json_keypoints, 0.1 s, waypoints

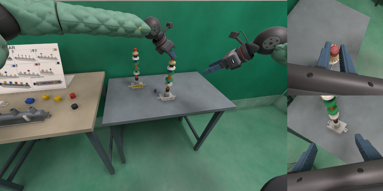R 586 -430 297, 54 46 -71, 65 -76 0, 80. L 737 -298 313, 16 -69 -71, -98 -22 0, 19. Camera 144 -21 546, 76 -13 -64, -18 -98 0
{"right": {"points": [521.7, -485.1, 382.0, 553.7, -391.8, 297.2, 618.8, -468.0, 297.2]}, "left": {"points": [718.7, -215.3, 397.7, 718.4, -302.3, 312.8, 756.2, -293.7, 312.7]}}

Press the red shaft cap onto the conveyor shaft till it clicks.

{"right": {"points": [521.3, -485.1, 381.8, 553.3, -392.0, 296.8, 618.6, -468.0, 297.2]}, "left": {"points": [718.5, -215.2, 397.4, 711.1, -303.7, 312.5, 762.5, -292.0, 312.2]}}
